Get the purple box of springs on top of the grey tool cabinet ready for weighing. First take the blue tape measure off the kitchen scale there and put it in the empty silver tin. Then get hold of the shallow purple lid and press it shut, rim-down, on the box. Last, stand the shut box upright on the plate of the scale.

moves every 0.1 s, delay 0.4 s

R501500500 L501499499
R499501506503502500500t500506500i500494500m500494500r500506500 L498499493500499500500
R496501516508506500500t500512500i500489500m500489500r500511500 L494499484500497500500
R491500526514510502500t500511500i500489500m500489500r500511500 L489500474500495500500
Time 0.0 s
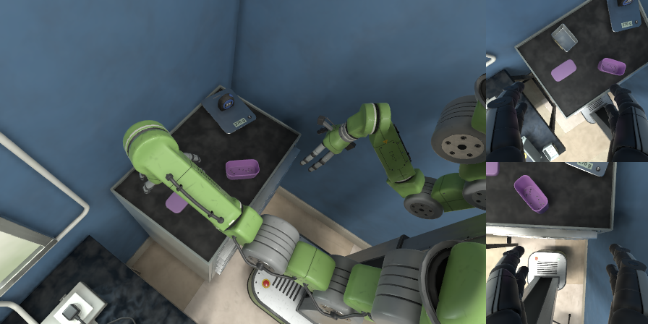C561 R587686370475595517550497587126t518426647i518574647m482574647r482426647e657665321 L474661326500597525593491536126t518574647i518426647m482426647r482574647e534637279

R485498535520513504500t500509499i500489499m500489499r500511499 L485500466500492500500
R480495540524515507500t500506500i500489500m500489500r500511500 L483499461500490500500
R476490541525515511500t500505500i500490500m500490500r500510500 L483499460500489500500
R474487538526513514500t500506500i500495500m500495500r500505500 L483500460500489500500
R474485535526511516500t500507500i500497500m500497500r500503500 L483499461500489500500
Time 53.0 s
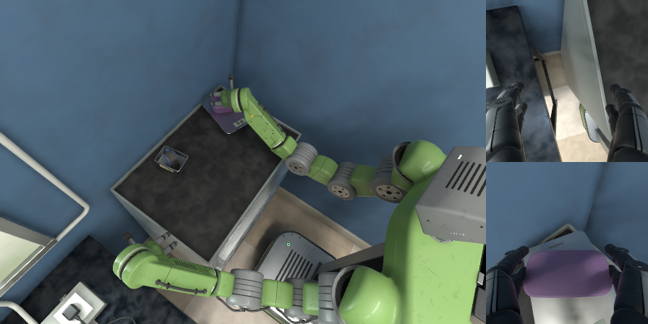C561 R508720451480570568596500528117t518434646i518566646m482572645r482428645e581706370 L456723285491597524575491566126t518574647i518426647m482426647r482574647e528700260

Rt500492500i500509500m500460509r500540509
Rt500487496i500513496m500468508r500532508
Rt500484493i500516493m500476506r500524506
Rm500479505r500521505
Rm500481504r500519504
Rm500484504r500516504
Rm500487503r500513503
Rm500489503r500511503
Rm500492502r500508502
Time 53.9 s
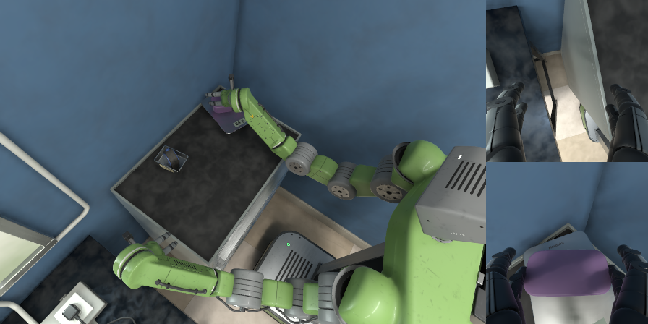C561 R508720451480570568596500528126t518415640i518584640m482573646r482427646e581706370 L456723285491597524575491566126t518574647i518426647m482426647r482574647e528700260

Rm500494502r500506502
Rm500497501r500503501
Rm500499500r500501500
Rm500501499r500499499
Rm500503499r500497499
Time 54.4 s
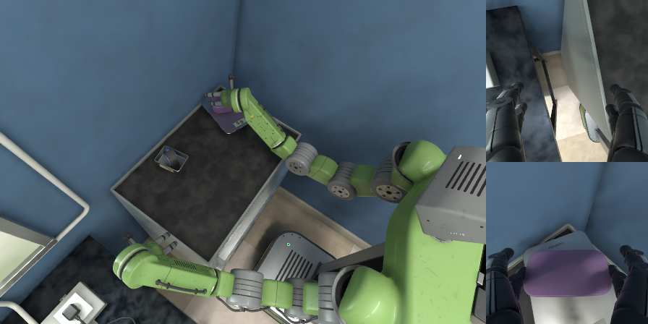C561 R508720451480570568596500528126t518414639i518586640m482574645r482426645e581706370 L456723285491597524575491566126t518574647i518426647m482426647r482574647e528700260

Rm500505498r500495498
Rm500507497r500493497
Rm500508496r500492496
hold
R501500500m500504498r500496498
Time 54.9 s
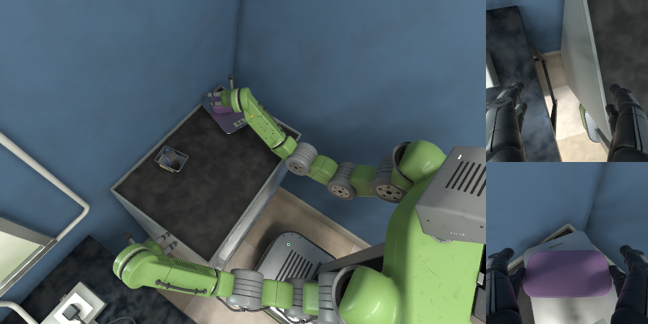C561 R508720451480570568596500528126t518414639i518586640m482577644r482423644e581706370 L456723285491597524575491566126t518574647i518426647m482426647r482574647e528700260

hold
hold
hold
hold
hold
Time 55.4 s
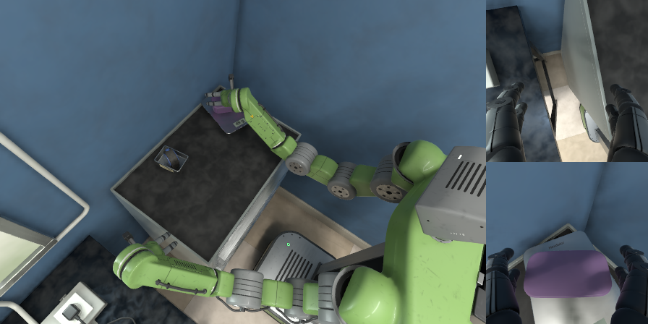C561 R508720451480570568596500528126t518414639i518586640m482585640r482415640e581706370 L456723285491597524575491566126t518574647i518426647m482426647r482574647e528700260

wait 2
R501492499
R502483498
R504474491
R506469482
R509467473
R511467468
R510472468
R509477472
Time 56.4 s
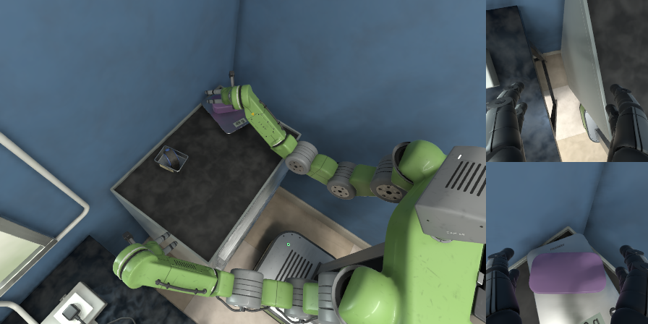C561 R509713450480570568596500528126t518414639i518586640m482585640r482415640e580703370 L455723285491597524575491566126t518574647i518426647m482426647r482574647e528700260

R507483478
R505488485
R504493491
R503496496
hold
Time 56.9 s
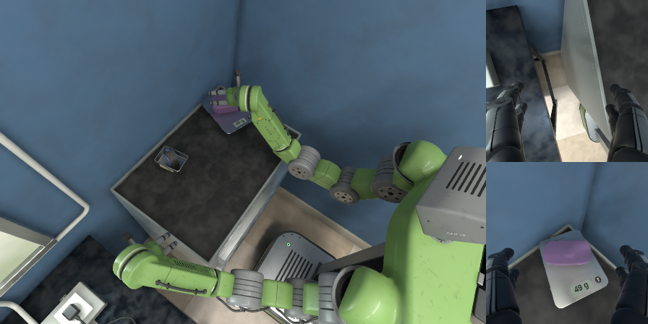C561 R513698434479570568596500529126t518414639i518586639m482585640r482415640e581701363 L456723285491597524575491566126t518574647i518426647m482426647r482574647e528700260

hold
hold
hold
hold
hold
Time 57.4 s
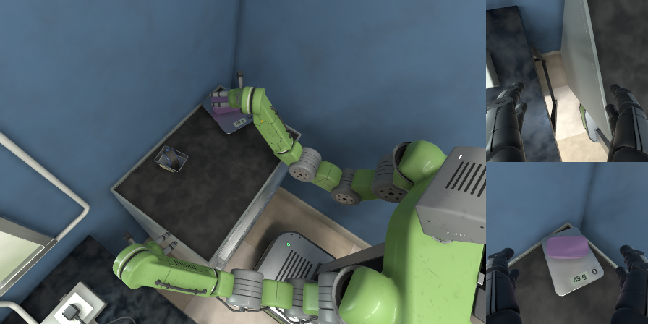C561 R515694430480570568596500528126t518414639i518586639m482585640r482415640e581699361 L455723285491597524575491566126t518574647i518426647m482426647r482574647e528700261

hold
hold
hold
hold
hold
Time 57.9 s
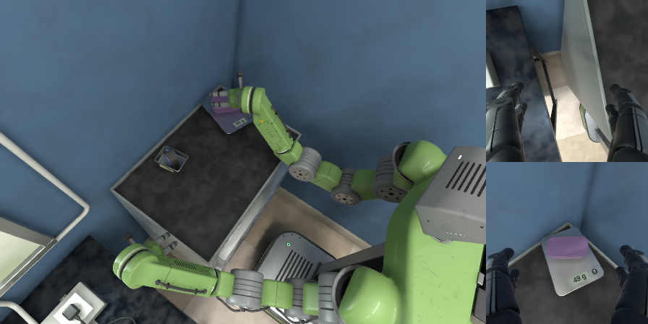C561 R515694430480570568596500528126t518414639i518586639m482585640r482415640e581699361 L456723285491597524575491566126t518574647i518426647m482426647r482574647e528700260

hold
hold
hold
hold
hold
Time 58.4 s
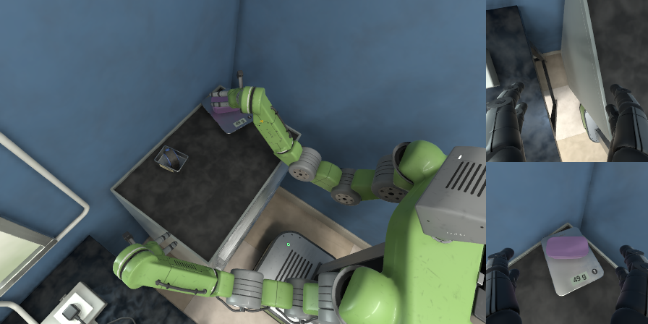C561 R515694430480570568596500528126t518414639i518586639m482585640r482415640e581699361 L456723285491597524575491566126t518574647i518426647m482426647r482574647e528700260

done
